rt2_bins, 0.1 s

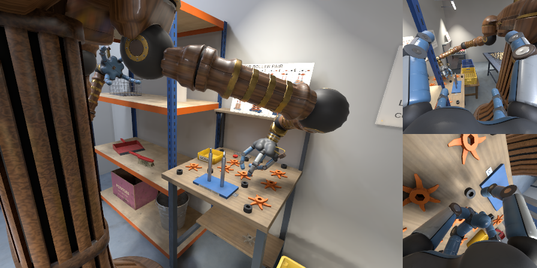R 593 -330 76, -37 27 -89, -10 94 33, 6, tips 0 22 148, 48 0 179, 0 48 179, 27 2 111. L 300 303 550, -6 -100 4, -74 7 67, 195, tips 0 110 179, 110 0 179, 0 -110 179, -110 0 179. Base. Camera -200 -653 495, 74 61 -28, 65 -76 4

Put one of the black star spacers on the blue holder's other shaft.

0 127 128 117 128 128 128 251 128 128 127 128 128 128 128 128 128 128 128 128 128 128 128 128 128 128 0 128 128 128 128 128 128 128 128 128 128 128 128 128 128 128
